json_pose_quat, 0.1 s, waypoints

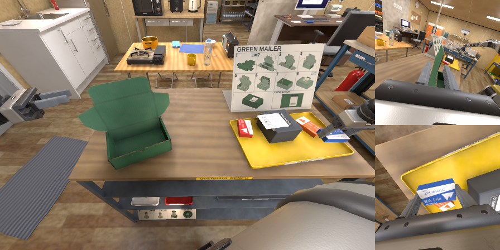R 206 -667 920, 17 -7 -98, 41 91 0, 79. L 591 157 1079, 0 -100 0, -99 0 10, 30. Base. Head -24 47. Camera 113 -33 1338, 62 -28 -73, -41 -91 0
{"right": {"position": [0.206, -0.667, 0.920], "rotation": [0.093, 0.207, 0.974, -0.018], "gripper": 0.079}, "left": {"position": [0.591, 0.157, 1.079], "rotation": [0.524, 0.527, -0.474, 0.472], "gripper": 0.030}, "base": [0.000, 0.000, 0.000], "head": [-0.418, 0.819]}

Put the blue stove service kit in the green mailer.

{"right": {"position": [0.239, -0.568, 0.942], "rotation": [0.095, 0.164, 0.982, -0.013], "gripper": 0.069}, "left": {"position": [0.591, 0.158, 1.079], "rotation": [0.525, 0.527, -0.474, 0.472]}, "head": [-0.412, 0.819]}
